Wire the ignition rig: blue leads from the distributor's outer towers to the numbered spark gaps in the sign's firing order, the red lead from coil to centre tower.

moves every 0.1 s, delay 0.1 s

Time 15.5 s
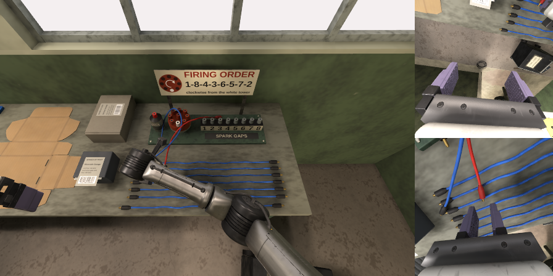C558 R453663312505597524597500478026e525631269 L399599271500600500600500501094e351550205 E500558

hold
hold
hold
hold
R501505504499500500500
R501510509497500500500
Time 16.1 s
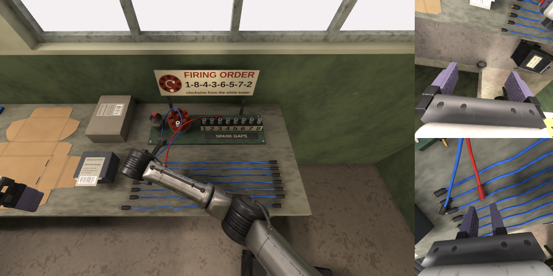C558 R453663312505597524598500478026e525631269 L399599271500600500600500501094e351550205 E500558

R502514513497501500500
R502516514497501501500
R502517513497500501500
R501515511498500501500
R500513508
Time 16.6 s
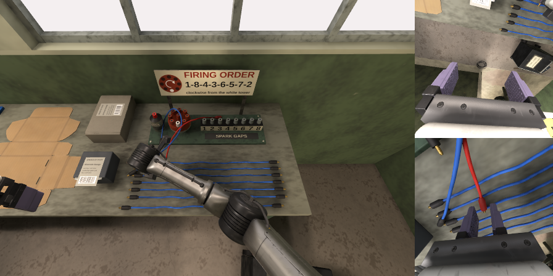C558 R454672319505598518597500477026e522629270 L399599271500600500600500501094e351550205 E500558

R500511504499500500500
R501510501
R501509500
R500506500
hold
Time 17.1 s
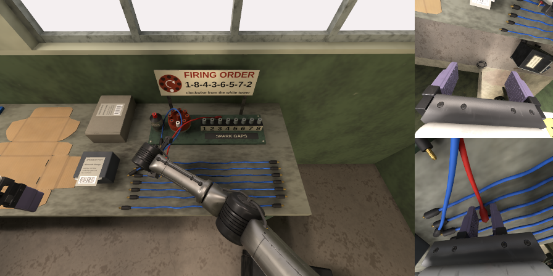C558 R454677321505598517597499477026e521629269 L399599271500600500600500501094e351550205 E500558

hold
R500500500500500500474
hold
hold
hold
hold
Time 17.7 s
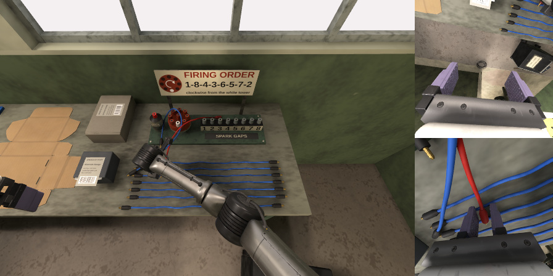C558 R454677321504598517597500477017e521629269 L399599271500600500600500501094e351550205 E500558

hold
hold
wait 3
R499494495500499501500
R499489490499497501500
R502489484498494500500
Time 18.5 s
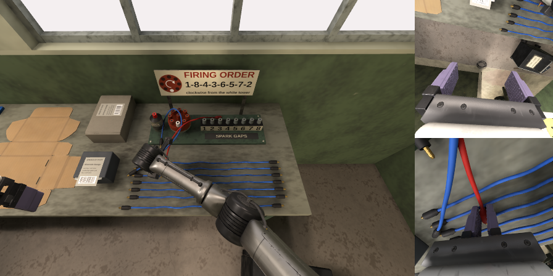C558 R454676319503598517598501478014e522630269 L399599271500600500600500501094e351550205 E500558

R505491480497492500500
R509493474498489500500
R512495469498486500500
R514497466498484500500e526516496
R515497467498484499500
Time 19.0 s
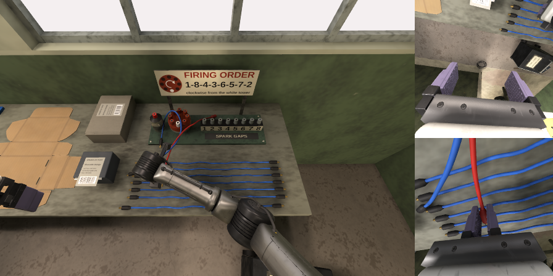C558 R458671306500599514600500498014e534638266 L399599271500600500600500501094e351550205 E500558

R518497469498485499500
R520497470497485500500
R525497472497485499500
R530497475497485499500
R535498479497486499500e540501504
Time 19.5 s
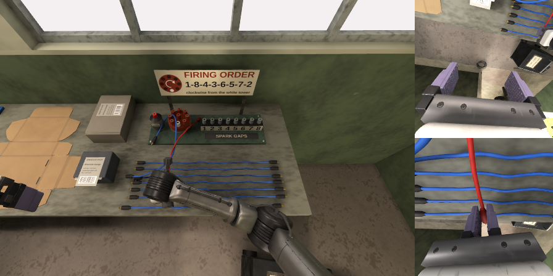C558 R470669290498599510596500527014e549644264 L399599271500600500600500501094e351550205 E500558

R540498482497486499500e548489516
R543497486497487499500e552478523
R545498489497488498500e551478518
R545499491497489498500e547485507
R545500491497490498500e545490498
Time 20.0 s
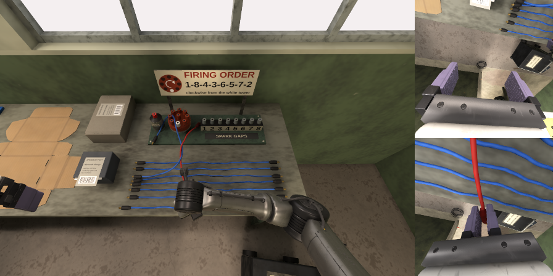C558 R492668282498600505587499550014e575636271 L399599271500600500600500501094e351550205 E500558

R545499491497490499500
R542499489497490500500
R544500492497491499500
R548500494498492498500
R551499496498493498500
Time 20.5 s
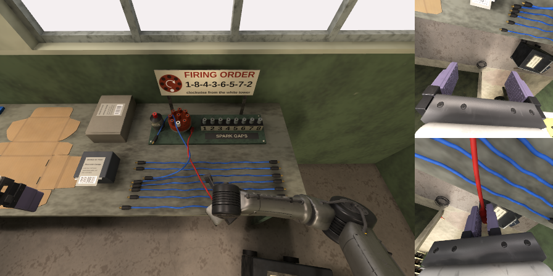C558 R517668278499600500577500564014e600631266 L399599271500600500600500501094e351550205 E500558

R551500495498494498500
R550501496498495499500
R551500496499495499500
R551500497499495499500
R550500498499496498500
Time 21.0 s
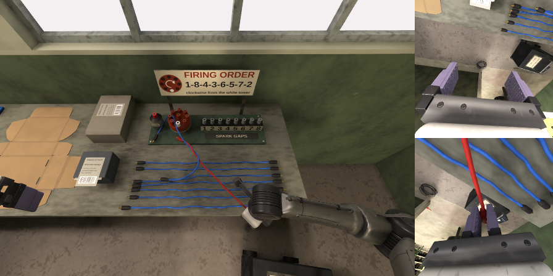C558 R544668276502600498569500572014e624619253 L399599271500600500600500501094e351550205 E500558

R549500498499496498500
R546500498499496499500
R538500498499497499500
R526500499500498499500
R513500500
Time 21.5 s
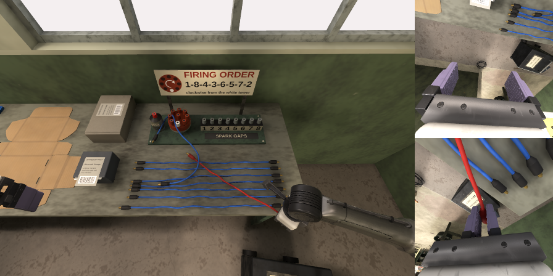C558 R568668275505600496564500577014e638608241 L399599271500600500600500501094e351550205 E500558

R504500500500499500500
hold
hold
hold
hold
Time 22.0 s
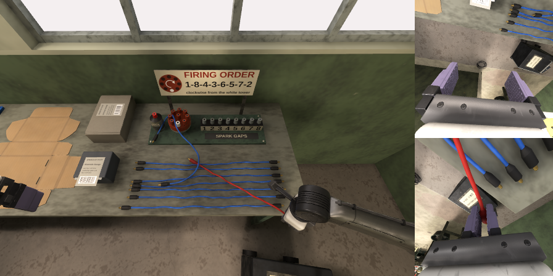C558 R570668275505600496563500578014e639607240 L399599271500600500600500501094e351550205 E500558

R499498509500497501500
R499496520501494501500
R499493534501490501500
R500492544501486502500
R500492550501483502500
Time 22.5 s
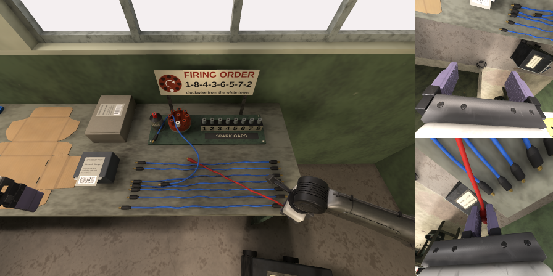C558 R569666286503600498554500584014e636607246 L399599271500600500600500501094e351550205 E500558

R500493553501482501500
R501497553501483501500
R503501552501484501500
R505506549501484500500
R506510547501484499500
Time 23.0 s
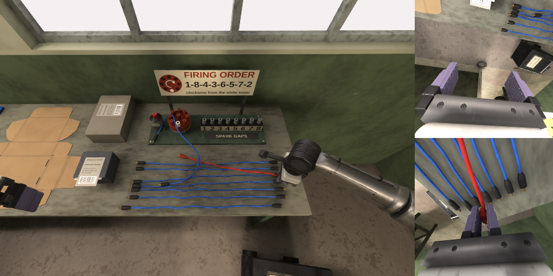C558 R570664314501600499525501597014e627607259 L399599271500600500600500501094e351550205 E500558

R507513546501485498500
R507514545501486498500
R507515541500488498500
R507514536500489497500
R505515524501493497500
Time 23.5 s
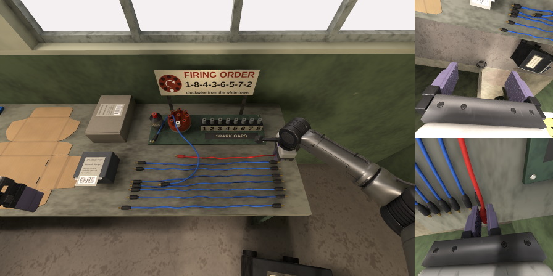C558 R573671337504600500499501600014e614609271 L399599271500600500600500501094e351550205 E500558

R503516513501496497500
R501517505
R500515502500500498510
R500509500500500498508
hold
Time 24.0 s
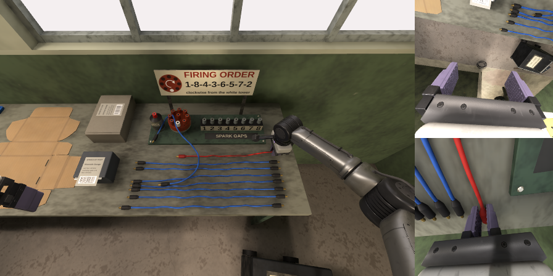C558 R574679343509600500494500600014e609612274 L399599271500600500600500501094e351550205 E500558

R501501500
hold
hold
hold
hold
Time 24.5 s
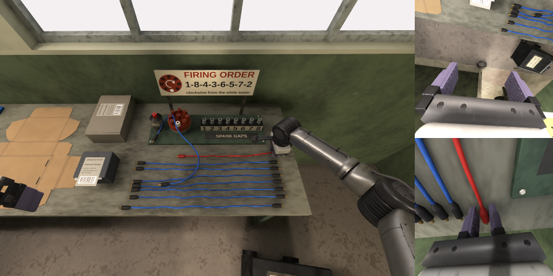C558 R574679343509600501493500600022e609612274 L399599271500600500600500501094e351550205 E500558

R500490500
R500479499
R498468498500503499500e509484502
R493463496499507498500
R485468492498514496500
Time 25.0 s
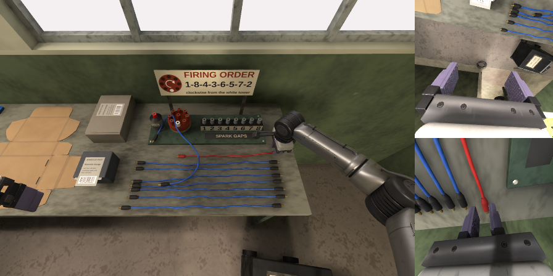C558 R573667342511599500498500600022e612607275 L399599271500600500600500501094e351550205 E500558

R478477487496520494500
R473482484495524493500
R472485483495526492500 L500500501500500500460
R472486483496527491500e482499512 L503502504502501497460
R472486483496527492500e483490515 L505505509503501494460
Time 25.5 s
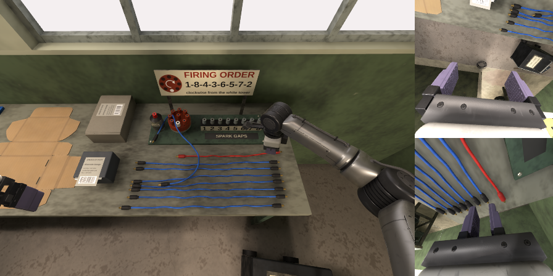C558 R560657334521597486541504591022e605606280 L400599272502600501600498500094e350551205 E500558

R471486483495527492500e484483516 L509509516505502490500
R471487483495527492500e484478517 L513512523507503487460
R470489483494526494500e483476518 L516516527508503485460e495562514
R469490484493526495503e482478515 L516519530508503485460e500579521
R468492485493526496500e482484512 L518521532507504486461
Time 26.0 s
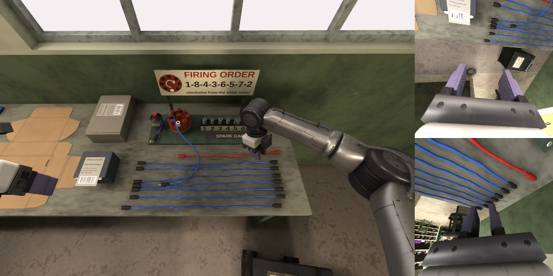C558 R544650324521591465580504560022e595595288 L406606284525596512597475494057e349577212 E500558

R466494486492527498500e482490510 L518521532505504489500
R463496487491527500500 L517522531504504491500
R462498488491527501500 L517522531504504493500
R461499488491526502500 L516523531504503495500
R461500488490526502500 L516523531504503496500
